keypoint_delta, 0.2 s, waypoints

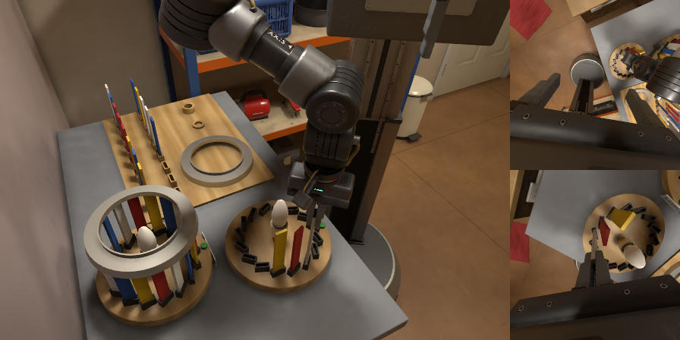R 119 568 469, 0 100 0, -95 0 31, 5. L 289 213 461, 0 100 0, -99 0 14, 110. Base. Camera 759, 0 68 73, 100 0 0

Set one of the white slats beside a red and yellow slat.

R500501500496499502505499499 L500500500 B500500500
